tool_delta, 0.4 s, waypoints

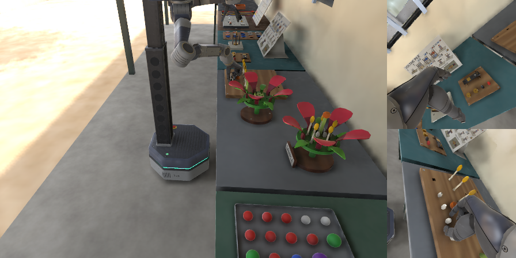R 231 639 1418, 0 100 0, 76 0 65, 16, tips 15 25 124, 15 68 125, 6 43 74, -10 40 66, -21 39 60. L 267 407 1947, -1 100 0, -100 -1 8, 96, tips 15 12 123, 21 -106 124, 4 -106 125, -13 -107 122, -28 -104 102. Base. Camera 1519, -1 58 81, 100 2 0

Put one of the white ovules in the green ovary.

R500500500500500500494t500506501i500496501m500500500r500500500l500500500 L500500500500500500500 B500500500
